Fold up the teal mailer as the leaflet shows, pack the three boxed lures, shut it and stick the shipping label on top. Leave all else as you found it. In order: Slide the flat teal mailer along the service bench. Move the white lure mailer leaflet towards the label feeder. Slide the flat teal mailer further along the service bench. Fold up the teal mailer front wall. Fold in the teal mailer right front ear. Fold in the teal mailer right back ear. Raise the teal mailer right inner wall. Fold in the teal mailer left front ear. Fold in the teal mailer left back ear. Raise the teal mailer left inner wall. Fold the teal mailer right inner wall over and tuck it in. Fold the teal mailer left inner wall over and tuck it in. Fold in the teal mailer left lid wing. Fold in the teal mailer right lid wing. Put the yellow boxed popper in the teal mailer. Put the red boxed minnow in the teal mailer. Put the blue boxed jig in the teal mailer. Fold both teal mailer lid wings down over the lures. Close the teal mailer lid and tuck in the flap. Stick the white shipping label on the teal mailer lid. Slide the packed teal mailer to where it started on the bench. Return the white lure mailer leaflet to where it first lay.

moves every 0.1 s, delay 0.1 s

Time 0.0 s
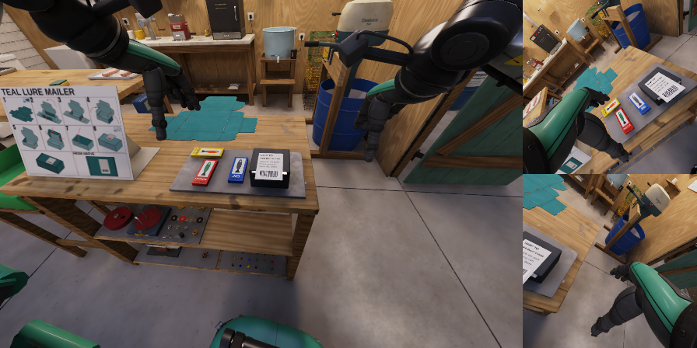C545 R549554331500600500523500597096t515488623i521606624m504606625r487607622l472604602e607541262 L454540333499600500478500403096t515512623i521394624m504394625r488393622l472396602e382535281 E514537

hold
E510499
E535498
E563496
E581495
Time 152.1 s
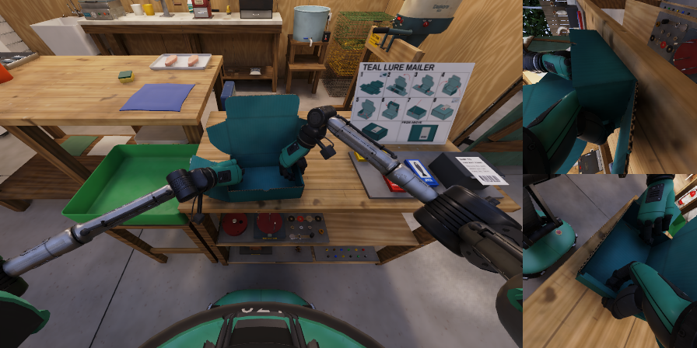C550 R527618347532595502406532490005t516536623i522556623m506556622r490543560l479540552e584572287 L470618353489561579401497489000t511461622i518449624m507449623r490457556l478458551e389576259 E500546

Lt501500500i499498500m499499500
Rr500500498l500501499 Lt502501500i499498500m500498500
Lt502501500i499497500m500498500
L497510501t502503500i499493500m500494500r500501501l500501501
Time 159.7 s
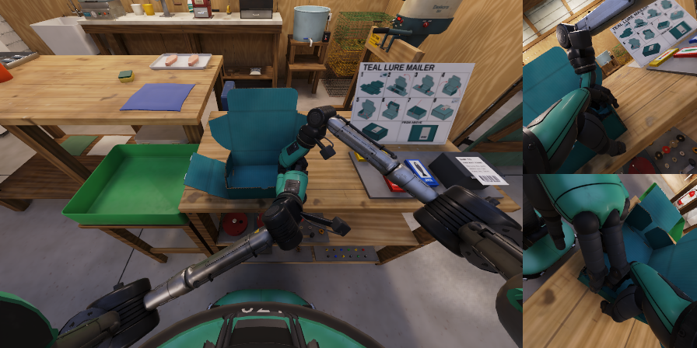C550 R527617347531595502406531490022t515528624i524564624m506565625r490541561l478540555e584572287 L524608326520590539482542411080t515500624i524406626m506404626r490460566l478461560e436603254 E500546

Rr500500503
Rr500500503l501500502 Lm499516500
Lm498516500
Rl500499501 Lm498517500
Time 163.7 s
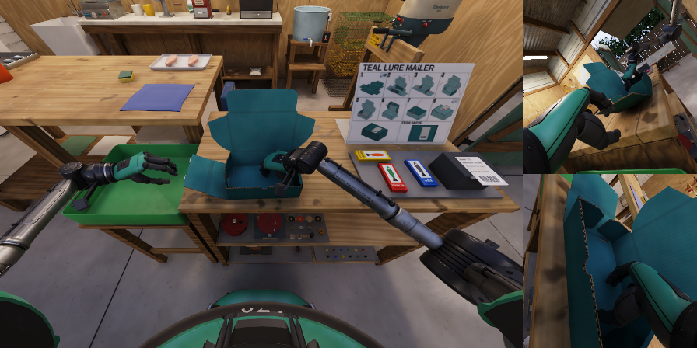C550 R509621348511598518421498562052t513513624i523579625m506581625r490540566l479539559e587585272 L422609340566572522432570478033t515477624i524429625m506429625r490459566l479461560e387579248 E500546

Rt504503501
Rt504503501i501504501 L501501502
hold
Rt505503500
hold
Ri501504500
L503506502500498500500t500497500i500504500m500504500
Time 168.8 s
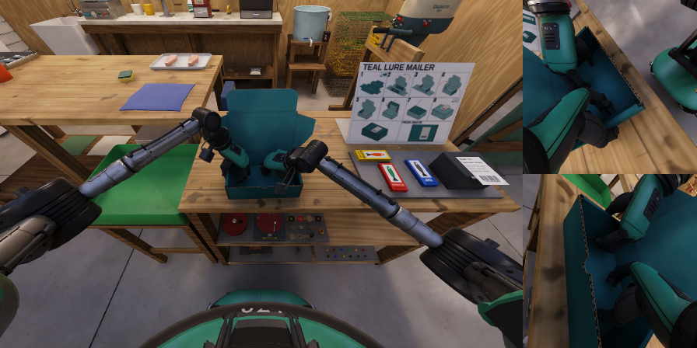C550 R509620348512598518421498561053t515513625i524581626m506581625r490540566l479539559e587585272 L471617346468595498405468495022t515470623i523434624m506433624r490459560l478459554e409568287 E500546

Lt502479493i499510497m500511496
Lt502479493i499510497m499511496r500499499
Lt502479493i499510498
Ri499497500 Lt503478492m500509497l501499499
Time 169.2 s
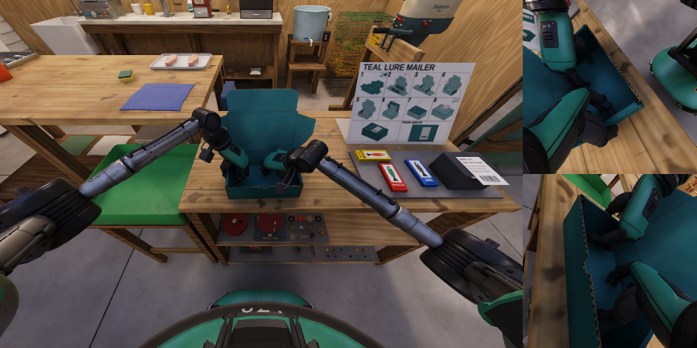C550 R510620348512598518421498561053t515513625i524580626m506581625r490540566l479539559e587584272 L470617346468595498405468495014t515467623i523439623m506438623r490458559l478459553e409568287 E500546

Lt503476491i499509497m500509497r500500499
Lt503474490i498510497m500509497
Lt503473489i498509497r500500499l500500499
Rt508507499i500497500 Lt503471488i499508497m500507497
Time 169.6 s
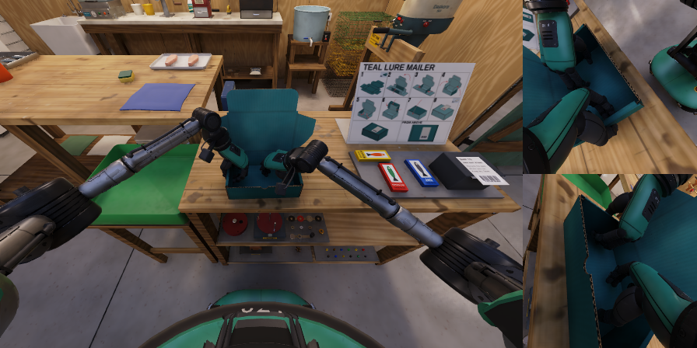C550 R509620348512598518421498561053t515513625i523580626m506581625r490540566l479539559e587585272 L470617346467594498406467495006t515465623i522444623m506444622r490457558l479459552e409568287 E500546

Lt503474490m500505498
L505501501t501489496i500503499m500502499
L508502501t500499500i501493502m500495503r500503508l501502507
Rt508508500 Lt502485496i500499501m500500501r500503506l501502506
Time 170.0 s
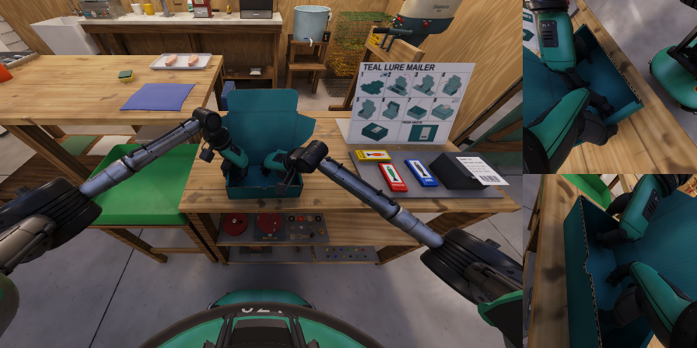C550 R509621348511598518421498561053t515512624i523580625m506581625r490540566l479539559e588585272 L470617346467594498406467495007t515466623i522445623m506445622r490457558l478459552e409568288 E500546

L504501501t504470489i499507498m499507498r500500502l500501502
Rt508509500i501498500 L502501501t505462483i498513495m499513494r500500497l500500498
L503501501m499510495r500500497
L503501501m500510495r500500497l501499498
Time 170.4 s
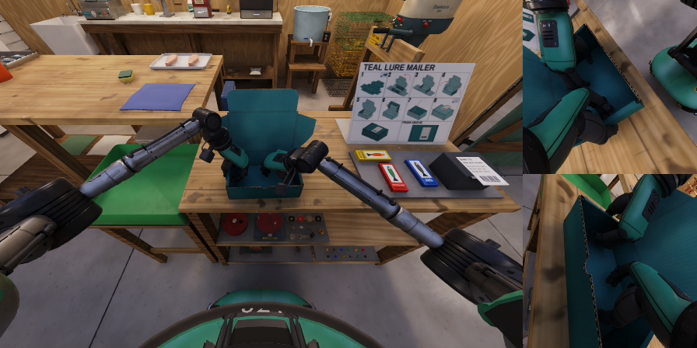C550 R510621348511598518421498561053t515512624i524580625m506581625r490540566l479539559e588585272 L470617346468595498406467495005t515465624i522446623m506445622r490459562l479461556e409568287 E500546

Rt508509500 Ll501499498
Rt508509500 L503501501r500500497l500499498
Lt504465483r500499497l500500498
hold
Lm498511494l500499498
Rt508509500 Lr500499498
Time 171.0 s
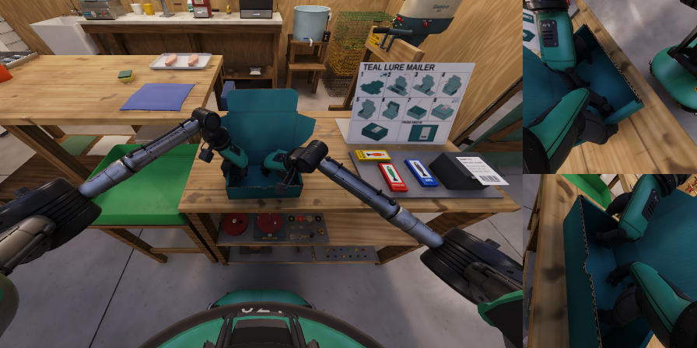C550 R510620348512598518421498561053t515513624i524580625m506581625r490540566l479539559e588585272 L470617346468595498405468496005t516465624i522446623m507445623r490457559l479460553e409568287 E500546

R501505499 L502502501
R501497497 L501503502
R500480492
R500461487t500501500i499500500m500499500 L500503501
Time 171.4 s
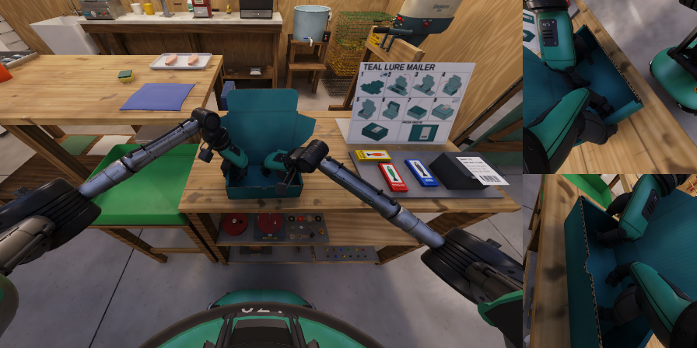C550 R510619346512598517421499561044t522520625i524578625m506581625r490540566l479539559e588584272 L470617345468595497405468496005t515464624i522445623m504445622r490456558l478459551e409568287 E500546

R494454482501505505500t494489500i499507500m500505500
R486459479502511509500t493482500i500513500m500511500
R478468475502515512500t495482500i500513500m500512500
R473476472502515512500
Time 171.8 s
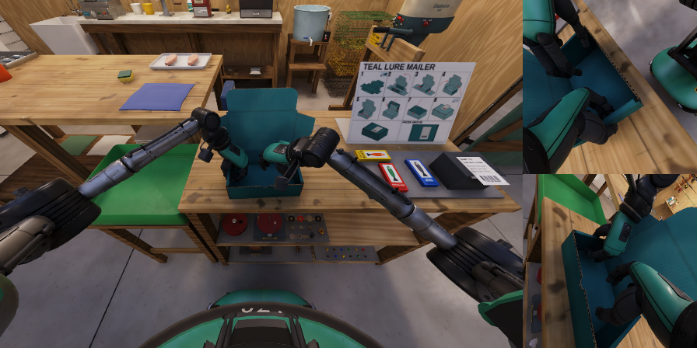C550 R506602338505598519428490569066t516508625i524588626m506588625r490540566l479539559e588585271 L470617346468595497405468496005t515464623i522445623m504444623r490456558l478459551e408568287 E500546

R469487472502515512500
R466496474503515512500
R464503479503515512500
R462507484503515513500
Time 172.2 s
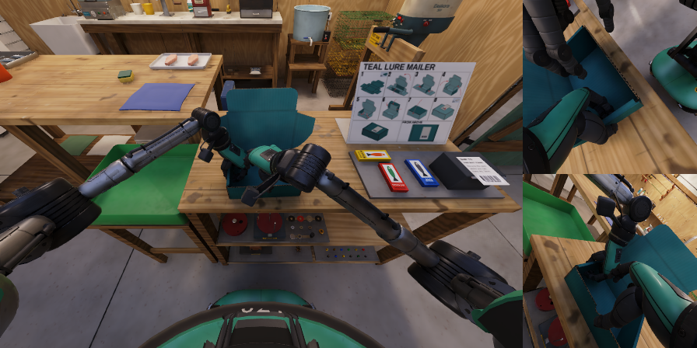C550 R494597328493597523446478581078t515500625i523593626m506593625r490540566l479539559e581591267 L470617346468595497405468496005t515464623i522445623m504444623r490456558l478459551e409568287 E500546

R461510490503515513500
R462512494503514512500e467515485
R474513497502509508500
R489513499501504504500 Lt504467484i499510496m501512494r500501499
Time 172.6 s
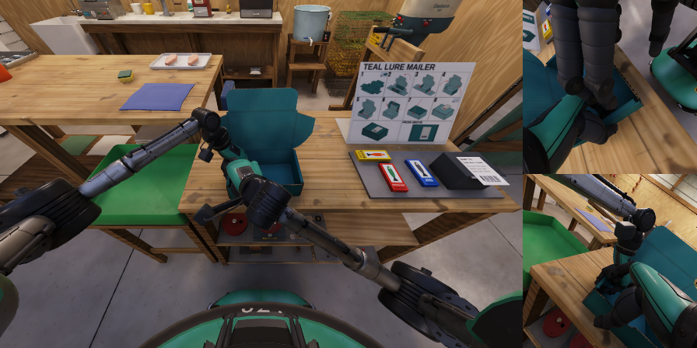C550 R476601323480593530472465590078t515500625i523593626m506593625r490540566l479539559e565600259 L470617346468595497405468496005t515464623i522445623m504444623r490455558l478459551e409568287 E500546

R499510500
L500504500500500500500
hold
hold
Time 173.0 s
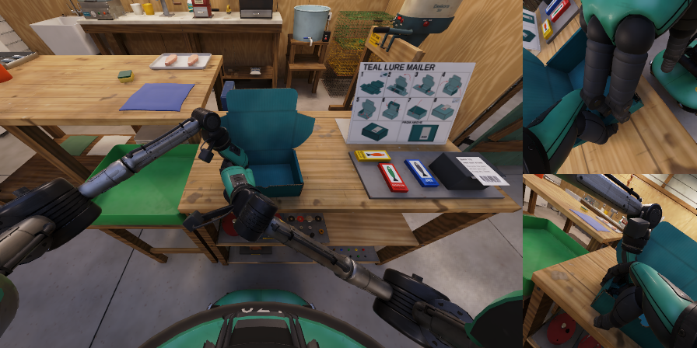C550 R474604323479593531474464590078t515500625i523593626m506593625r490540566l479539559e565601258 L470618346468595498405468496005t516464624i523445623m507444623r490456558l478459551e408568287 E500546

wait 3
R500500500
hold
hold
R501507501500498500500
R503513502
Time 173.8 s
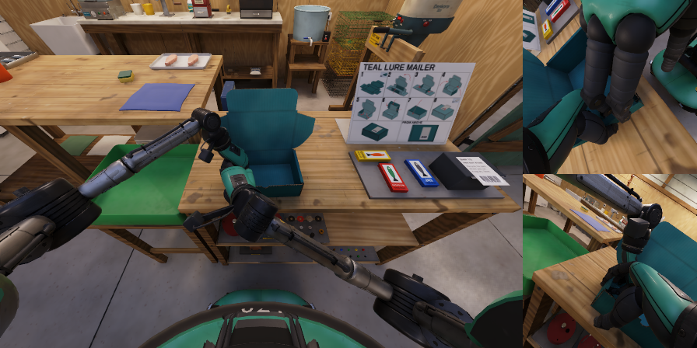C550 R475604323479593531474464590078t515500625i523593626m506593625r490540566l479539559e565601258 L470618346468595498405468496005t516464624i523445623m507444623r490456558l478459551e409568287 E500546

R503514502500498500500
R501510501
R500511501
R499512501
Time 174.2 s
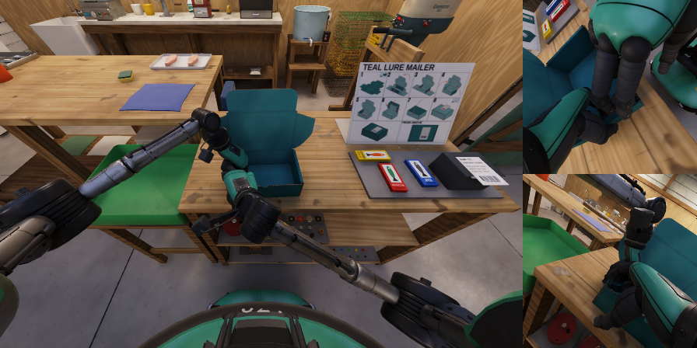C550 R475608323478592532472463588079t515500625i523593626m506595624r490540566l479539559e568601257 L470618346468595498405468496005t516464624i523445623m507444623r490456558l478459551e408568287 E500546

R500512501
hold
Rm500497503
R499510502m499496503
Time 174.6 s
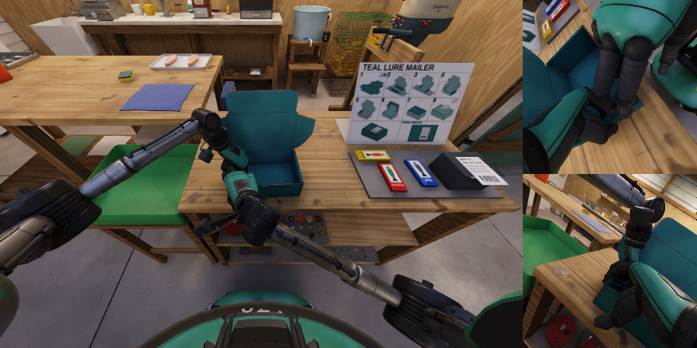C550 R475608323477591533472461588079t515500625i523593626m507596624r490540566l479539559e569601256 L470618346468595498405468496005t516464624i523445623m507444623r490456558l478459551e408568287 E500546

Lt501474489i499507497m499509495
R499512502m499495503 Lt500491497i500502499m500503498
R499514502m499495503 Lt500501500i500499500m500499500r500500501
Lt500501500i500499500m500499500r500500501
Rm499494503 Lt500501500i500498500m500498500r500499500
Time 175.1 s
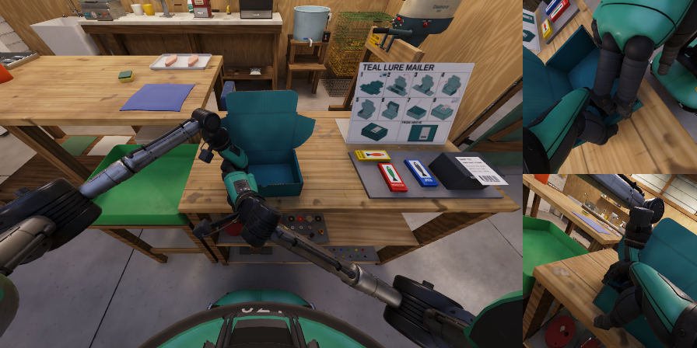C550 R475609324477591534472460587079t515500625i523593626m507595624r490540566l479539559e569601256 L470618346468595498405468496008t515466624i523443623m507443623r490456558l478459551e408568287 E500546

Rm499494503 Lt501501499i500498500m500497500r500500499
Rm499493503 Lt501502499i500497500
Lt501502500i500499500
Lt500505501i500497501m500496501r500501501l500501501
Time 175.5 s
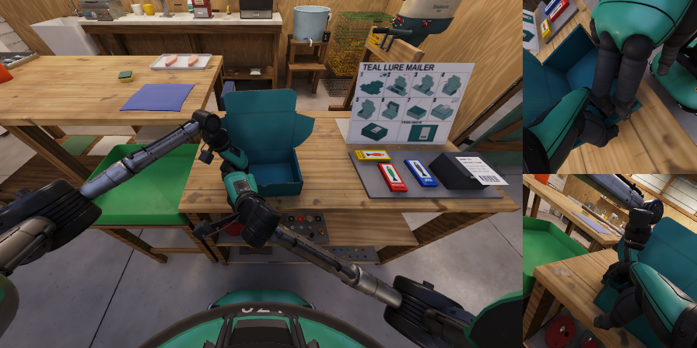C550 R475609323477591534472460587079t515500625i523593626m507595625r490540566l479539559e569601256 L470618346468595498405468496013t516469623i523441623m507440623r490456557l478459551e408569287 E500546

Rm498492503 Li500496502m500495502r500500503l501502503
Rm498492502 Li500495502m500495502r500502504l500502505
R500514503 Li500496501m500497501r500501503l500501504
Rm498491502 Lr500503504
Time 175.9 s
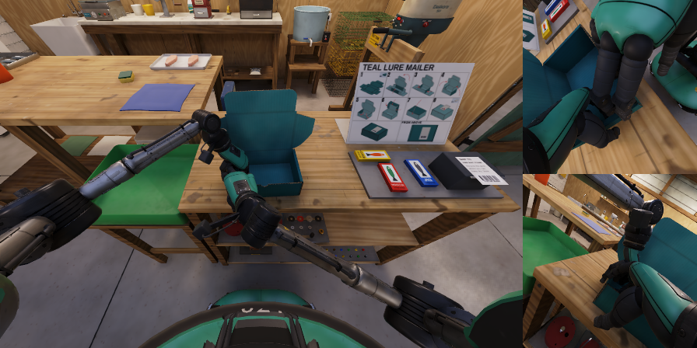C550 R475608324476591535472460587079t515500625i523593626m507595626r490540566l479539559e569601256 L470618346468595498405468496023t515473624i523435625m507435625r490458561l478461556e408569287 E500546

Rm498491502 Li500498500m500499500l501500502
R500514502 Lr500501503
Lr500500502l500500502
Rm499491501 Ll500500502
L499501502
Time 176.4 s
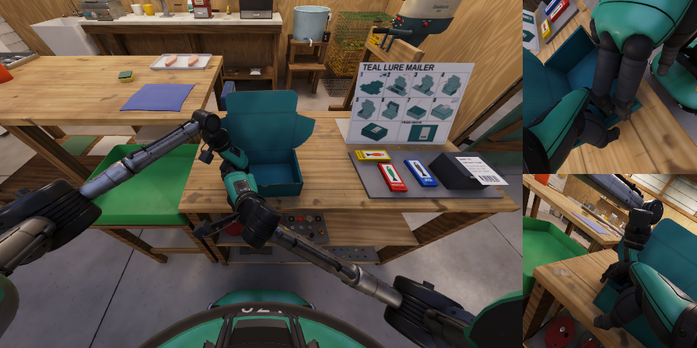C550 R475609324476591535472460587079t515500625i523593626m506595625r490540566l479539559e569601255 L470618346468595498405468496025t515473624i523434625m507434625r490459566l478461559e408569287 E500546

Rm499490501
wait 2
L499494503500499493500t500502500i500498500m500497500
R500512502m499490502 L498486505501498486500t500503500i500497500m500496500
R500505501 L496478506501498482500
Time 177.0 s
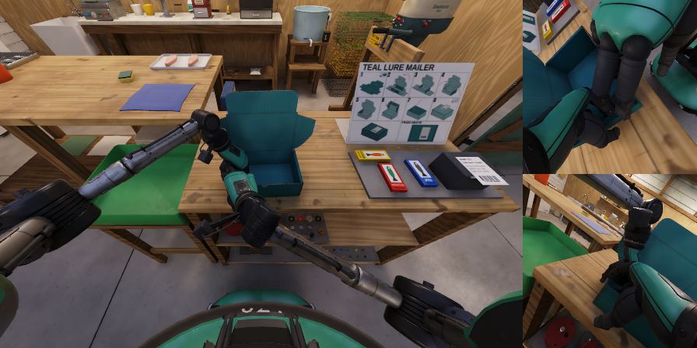C550 R475609324476591535472460587079t515500625i523593626m506595625r490540566l479539559e569601255 L470617346471596498404471495026t515474624i523433625m507433625r490459566l479461559e407569286 E500546

R500496499m499489502 L495472507501499482500
R500485496 L497467506500500484500
R501477494497500498500m499491500e494497511 L498462504500499486500t500503500i500497500m500497500
R508478500498495494500m500503499 L492460500498496485500t500509500i500491500m500492500
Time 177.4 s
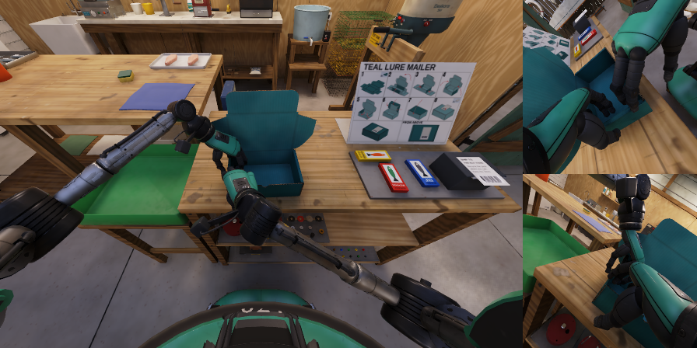C550 R476604322478593531472464589074t515500625i523593626m506585627r490540566l479539559e568600257 L470604348498600499400498494031t515476624i523430625m507430625r490459566l479461559e402568281 E500546

R514486508499490489500m501508499 L485460499496494484500t500514500i500486500m500487500
R518491514499487487500m501508499 L481464502494493483500t500516500i500484500m500485500e485495490
R518492517499486487500 L482467506494493483500
R519493520499486487500 L485472509494493483500
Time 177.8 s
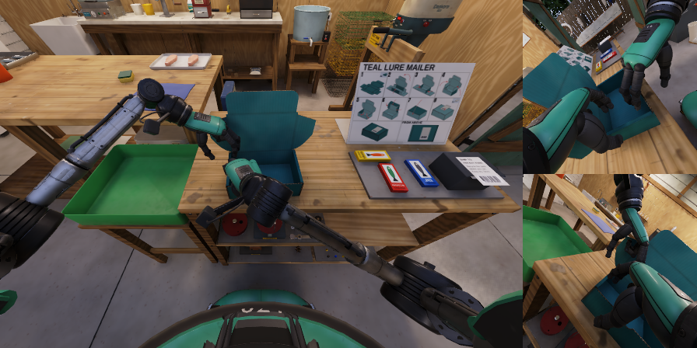C550 R481599325487595528457469585077t515500625i523593626m506591626r490540566l479539559e571596264 L466590348518598496403518486059t515490624i523416625m507416625r490459566l479461559e397567278 E500546

R520496522499486487500 L487475510493493483500
R521500524499486487500 L488478512493494483500
R520504527499486487500 L488480514493494484500
R519510530498486488500 L490484515493494484500
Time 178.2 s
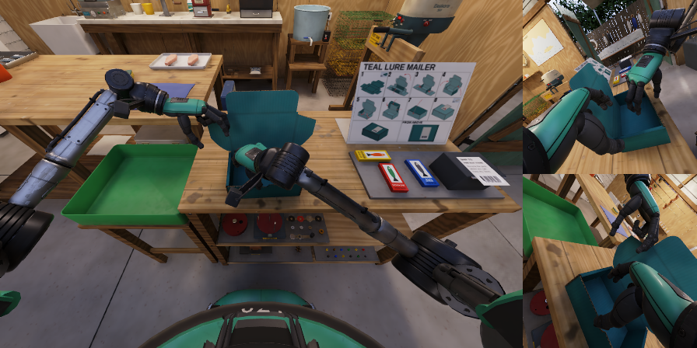C550 R489598333500597525436481574078t515500625i523593626m506593626r490540566l479539559e577589273 L461578352543590491412539474069t515495624i523411625m507412625r490459566l479461559e395567277 E500546

R518516532498486488500 L491486516493493484500
R517523534499486488500 L493488515493493484500
R514527533500487488500 L494489515492493484500
R509530524500492493500 L497491515493493484500
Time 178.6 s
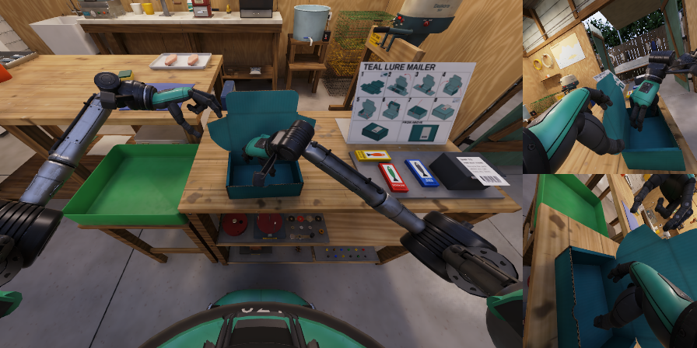C550 R497604347512596524419496559078t515500625i523593626m506593626r490540566l479539559e580582280 L458571358564576488426556462069t515495624i523411625m507412625r490459566l479461559e398569278 E500546

R503530513 L499492514493492484500
R500527506501500500500 L503492512493492484500
R500523504501500500500 L507492511493493484500e507510498
R500518503 L512493510493493484500e509511497
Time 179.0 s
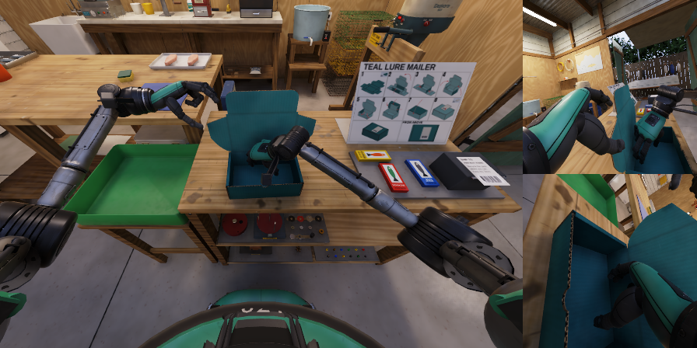C550 R500617354517595525415501553078t515500625i523593626m506593626r490540566l479539559e579582280 L458566365583555489448567447069t515495624i523411625m507412625r490459566l479461559e403573278 E500546

R500514502 L514494510493493485500
R500510501 L510495506496495490500
R501512500i501501500 L504499502
R501512500
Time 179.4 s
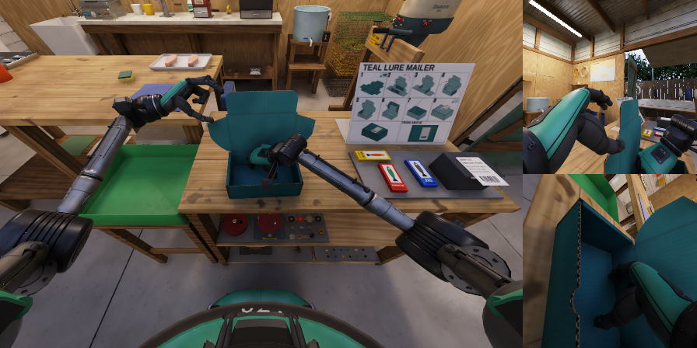C550 R499621356515595526415499553078t515500625i522592625m506593626r490540566l479539559e578583280 L463563368591540492464570439069t515495624i523411625m507412625r490459566l479461559e405577278 E500546

hold
Ri503502500
Rt501501500
Rt501502500i503503500 L502501502
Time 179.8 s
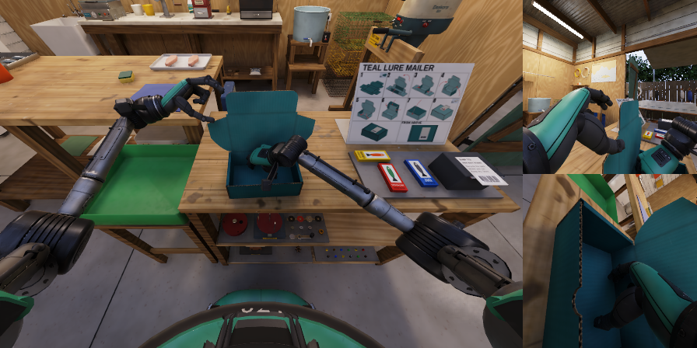C550 R499621356515595527415498553078t514499624i522592625m506593626r490540566l479539559e578583280 L463563368592539492465571439069t515495624i523411625m507412625r490459566l479461559e406577278 E500546

Ri504503500 L516506503
Ri504504500 L530511504
L533513504
Rt501502500i504504500 L527511504501500500500t500496500i500503500m499503500
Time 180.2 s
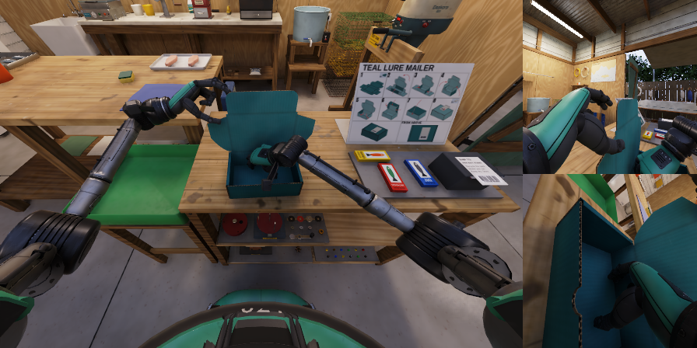C550 R499621356515595527415498553078t515499624i523592625m506593626r490540566l479539559e578584280 L471566369592539492465571439069t515495624i523411625m507412625r490459566l479461559e410579279 E500546

L515506502508500501500t500495500i500502500m499502500
Ri504504500 L504502500515499501500t500488500i500505500m500505500r500500498l500500499
L498499499518498501500t500498500i500501500m500501500r500501500l501500500
Rt500502501 L499499499518499501500t500502500r500500501l500500501e501503498
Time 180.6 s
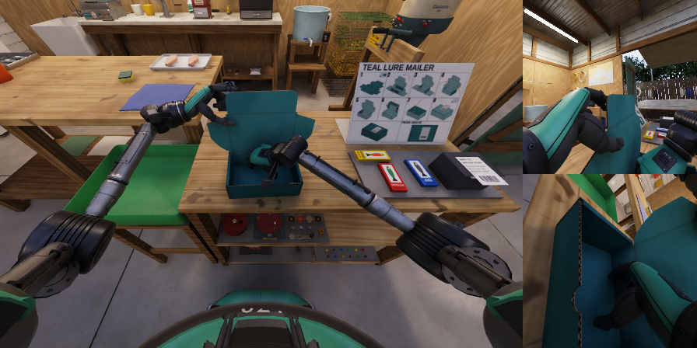C550 R499621356514595527415498553078t515500624i523592626m506593626r490540566l479539559e578583280 L477568369591541497464577447060t515489624i523414625m506414625r490459565l479461559e413581279 E500546

L500499498518500502500i501500500r500500501
Rt500503500i504505499 L500500497518500504500i500501500m500501500
L500499497518500504500i500501500
L500500496518500504500t499499500m500500501
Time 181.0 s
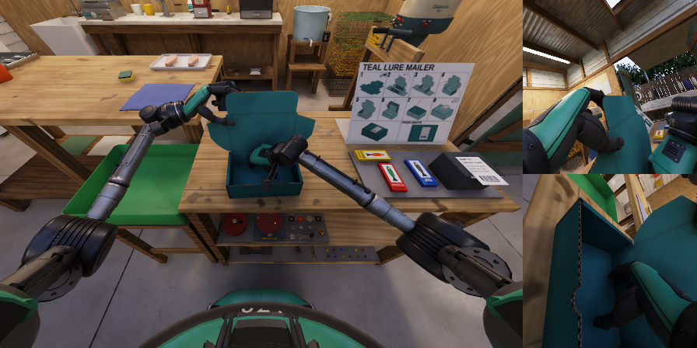C550 R499621356515595527415498553078t515500625i523592626m506593626r490540566l479539559e578583280 L477567368590543509461587469061t516491624i524415625m506415625r490460566l478461560e413582278 E500546

L500501496518500503500i501502500m500501500
Ri505505500 L501501496518500504500t497499500i501501500m501500500
L501502497518501504500t496494500i501503500m500503500r500500499l501500499
L501503497518501504500t495488499i500506500m500505499r500500497l501500497
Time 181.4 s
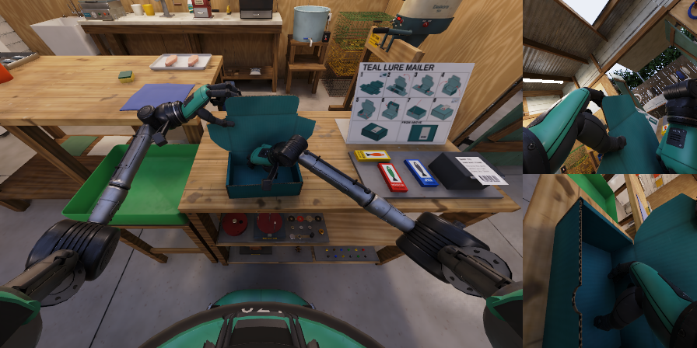C550 R499621356515595527415498553078t515500624i523593625m506593626r490540566l479539559e578583280 L477567366587544521457590492062t520492624i523415625m506416625r490460566l478461560e414584277 E500546

Rt500502501 L501504497518500504500t495480498i500510500m499508499
L501504497519500504500t495476496i500513499m500509498r500500497l501500497
L501505497519500504500t494483497i501513499m500508499r500500497
L501506498518500504500t494494499i501510499m500503500l500500498e499502497
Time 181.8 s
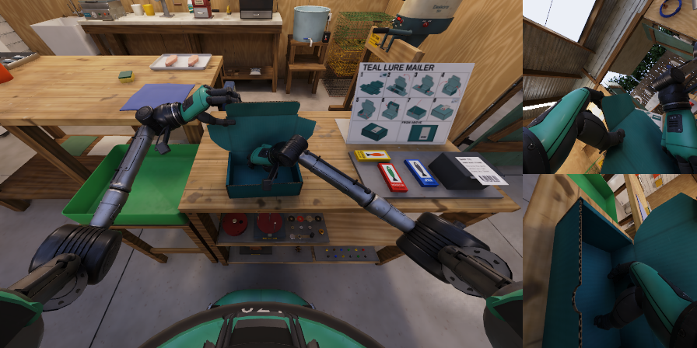C550 R499621356515595527415498553077t515501625i524593626m506593626r490540566l479539559e578583280 L477567363585541533451586517035t523473622i522420625m506426624r490460562l479461556e415586275 E500546

Rt500501500i505506499 L500507498518500504500t494503501i501506500m500499501r499500500l500499500
L500508498518500504500t494510502i501503500m500496501r500500502l500500502
L500508499517500504500t494514502i502501500m500495501r500499504
L500509500515499504500t493514502i502502500m500497501
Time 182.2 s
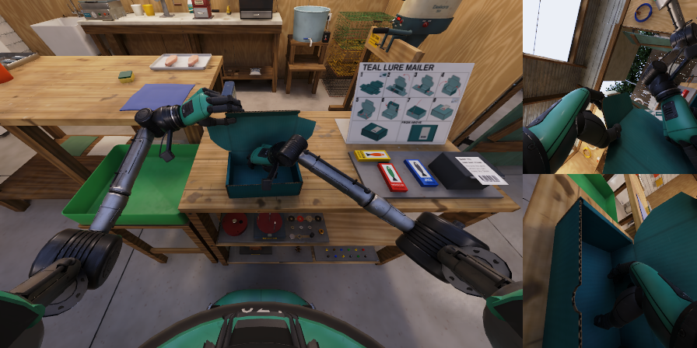C550 R499621356515595527415498553077t515502625i524593625m506593626r490540566l479539559e578583280 L477568362583536543448578536032t521470622i522421625m506426624r490460562l479461556e415587274 E500546

Rt500499500 L500509501515499504500t492516502i502503500r500500502l500500502
L499509501515500504500t491515502i502504500m500502500
L499509501515500504500t491516502i502504501m500502500r500500501l500500502
Ri504505499 L499509501515500503500t494510501i502502500m500502500
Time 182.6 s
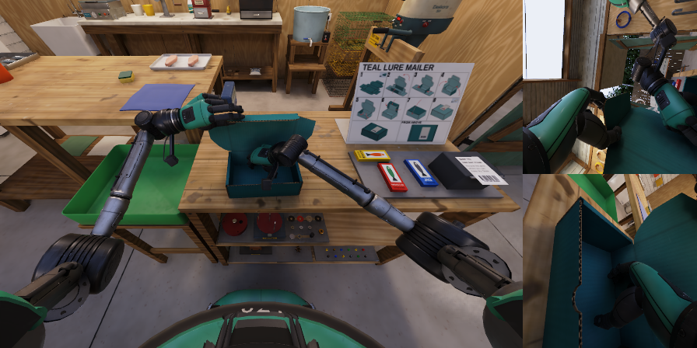C550 R499621356515595527415498553077t515502625i524594625m506593626r490540566l479539559e578583280 L477569361581530551444565551036t519474623i522424625m506423625r490460565l479461559e416589273 E500546

L498509501515499503500t497501500i502500500
Rt500498500 L498509502515499503500t499494499i501501499m500502499r500500498l500500498
L498509502516499503500t499491498i500504499m500504498r500500497l501500497e499501498
L499508502517500503500t499489498i500507499m500506499r500500497
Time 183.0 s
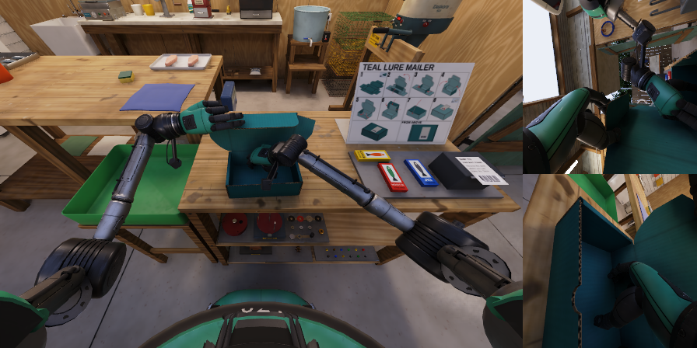C550 R499621356515595527415498553077t515501625i524593625m506593626r490540566l479539559e578583280 L477571360579521558441550563035t517474623i523424625m506425625r490459566l478461559e417590271 E500546

L499508502517499503500t500487497i500510499m500507499r500500497l501499497
L498509502517499503500t500494499i500508499m500503500r500500497
Ri504505500 L498509502518499504500t500498499r500500497l500500498
Rt500498500 L497508503516499503500t500502500i501504499m500498500l500500499
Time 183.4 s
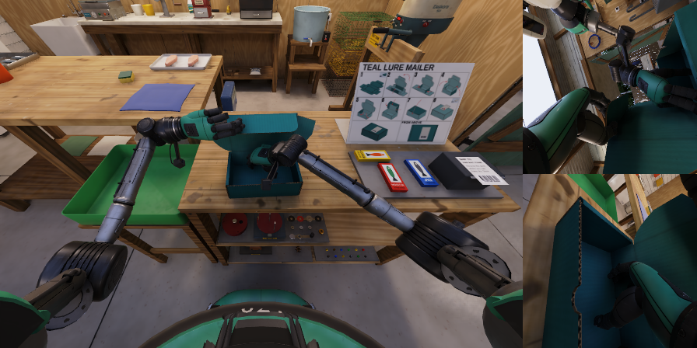C550 R499621356515595527415498553077t515501625i524593625m506593626r490540566l479539559e578583280 L477573360578508562439531573018t517462621i522425625m506433623r490459561l479460555e417591270 E500546

L497504503504499501500t500501500i500501500m500499500r500500501
L494501502490500499500i500499500l500500501
Rt500498499 L484498501483501498500i500499500
Rt500502500i501501500m500499500 L473495499481502498500i500501500
